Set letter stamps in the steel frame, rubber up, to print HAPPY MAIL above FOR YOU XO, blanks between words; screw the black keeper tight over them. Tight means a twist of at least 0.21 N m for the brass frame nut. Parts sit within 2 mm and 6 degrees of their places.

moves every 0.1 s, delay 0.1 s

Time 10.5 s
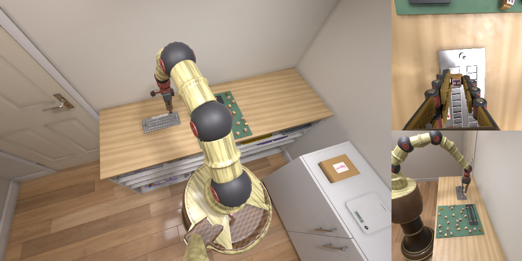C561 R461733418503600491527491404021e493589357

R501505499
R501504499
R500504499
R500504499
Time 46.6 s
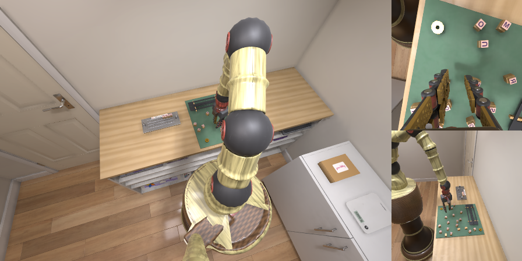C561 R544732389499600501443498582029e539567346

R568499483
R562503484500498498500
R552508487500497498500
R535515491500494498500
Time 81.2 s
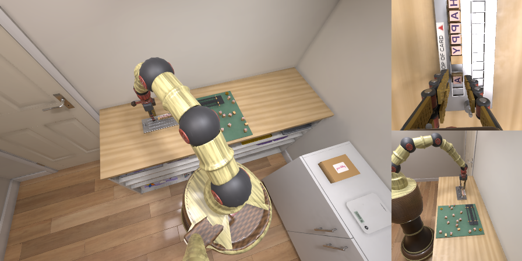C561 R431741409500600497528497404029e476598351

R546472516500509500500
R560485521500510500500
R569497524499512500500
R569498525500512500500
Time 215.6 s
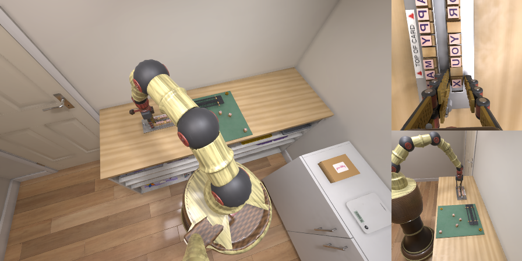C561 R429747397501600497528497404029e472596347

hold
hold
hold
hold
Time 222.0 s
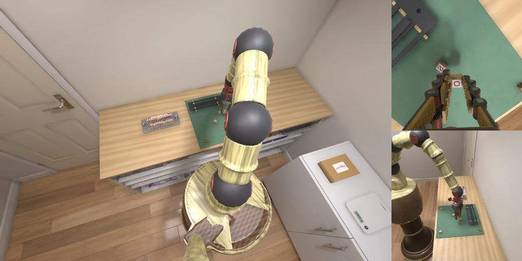C561 R553733417501600500594499465021e546578356

R425498486499469500500
R426499486499466500500
R427499485500465500500
R427499485500463500500
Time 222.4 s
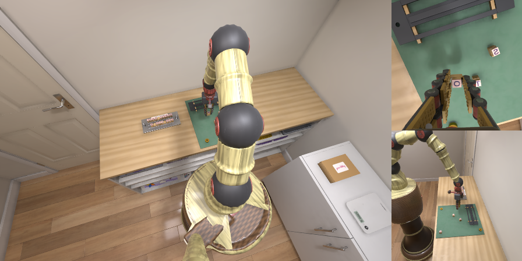C561 R524732411504600500600496508021e529575354

R426498486500462500500
R426498486500462500500
R426499487501462500500
R426499487501461500500
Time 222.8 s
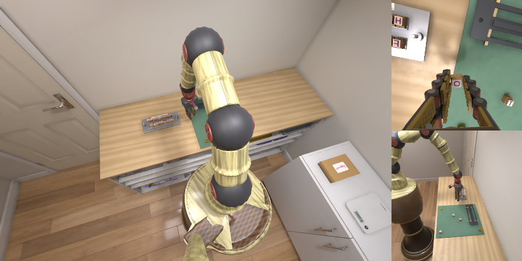C561 R495732406505600503582495557021e511575350

R425499487501461500500
R425498486501462500500
R426499486501463501500
R426499487501465501500
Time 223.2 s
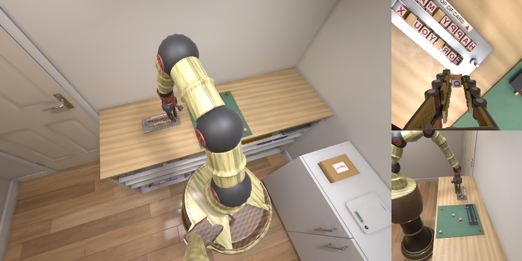C561 R465732401504600507542492590021e495576346

R427499487501466501500
R432501488501468501500
R439503489501470501500
R454507492500474502500
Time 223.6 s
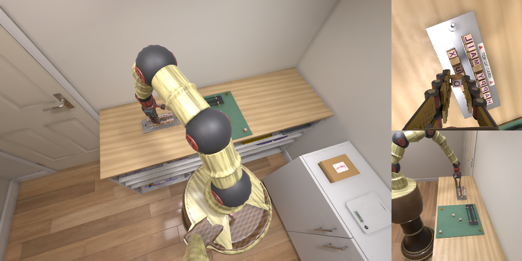C561 R437733397501600509498491600021e480580341

R468511494500477502500
R484513498500486502500
R494510500
R500506500
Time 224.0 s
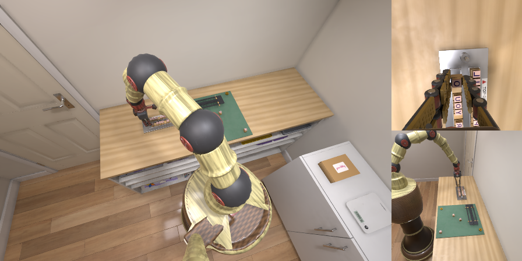C561 R425737395498600509472491596021e473586340

hold
hold
hold
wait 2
R503498501
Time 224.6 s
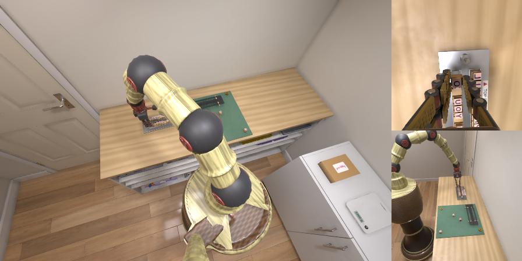C561 R425738395497600509472490596021e472587340

hold
hold
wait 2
R501500499500499500500
R502501499
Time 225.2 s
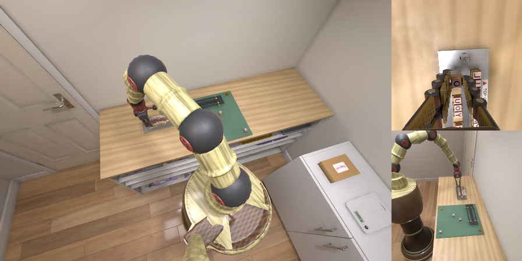C561 R425738395497600509472490596021e473587340

R502503499
R502504499
R501505499
R501505500
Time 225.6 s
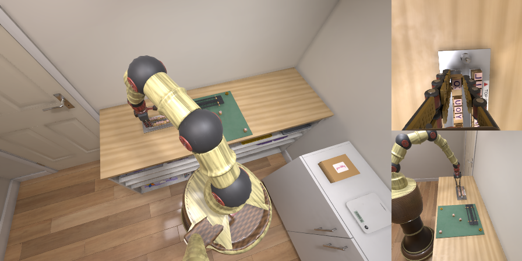C561 R425740395497600509472490595021e472588341

R501504500
R502504500
R502504499501500500500
R502505499
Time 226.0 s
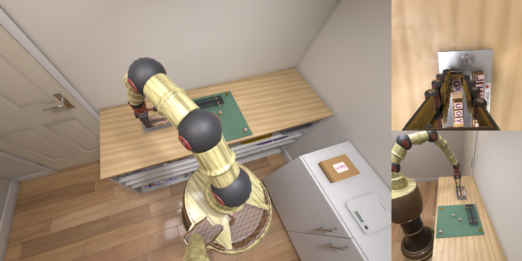C561 R425743395497600509472490595021e472590341

R501504499
R501503500499500500500
R501502501498500500500
R501502501496500499500
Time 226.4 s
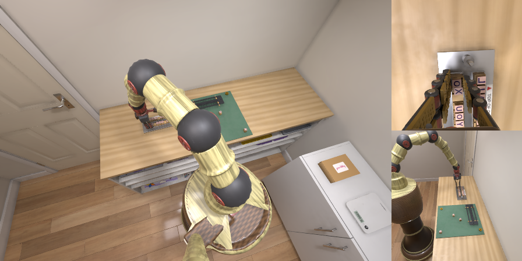C561 R425745395498600510472490595021e471592342

R501501501496500499500
R501500501497500499500
R502500500498500500510
R502499500499500500507
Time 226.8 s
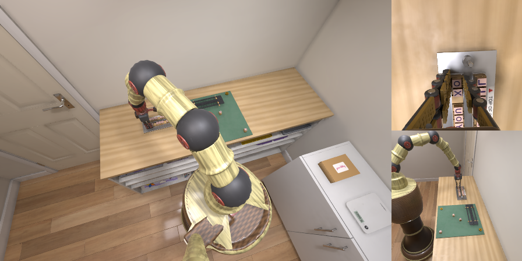C561 R425746395499600504471495596021e470594343

Re495505507
hold
R501499500500500500500
hold
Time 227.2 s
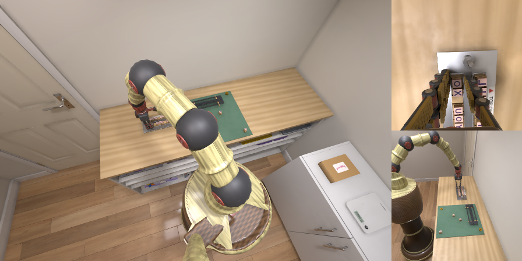C561 R425746396499600503471496596029e470594344

hold
hold
R502488500
R504477501500500500540
R512465506500500500540
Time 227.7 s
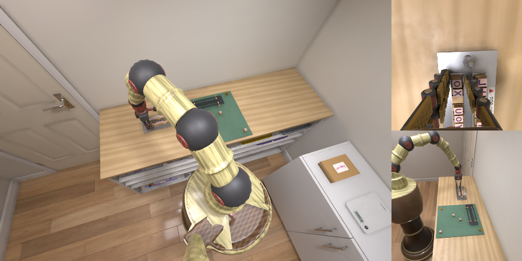C561 R425745395500600503471497596029e470594344

R526463512500500500540
R544472521499500500540
R558486528499500500540
R565497532499500500540
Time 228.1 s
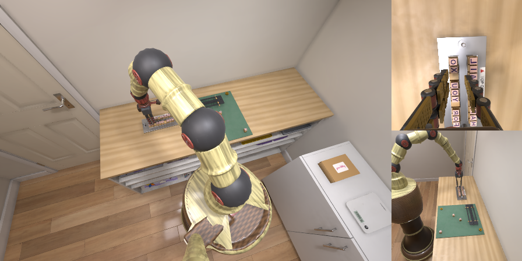C561 R434733400499600504471496596031e479583344

R565499533499500500540
R565499532499500499540
R565498532500500499540
R565498532500500499532
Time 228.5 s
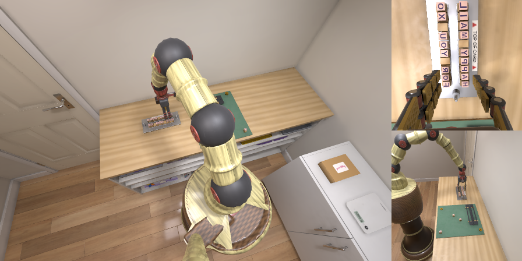C561 R459732413499600502471498596064e492582351

R565498532
R565498532
R565499532
R564499532
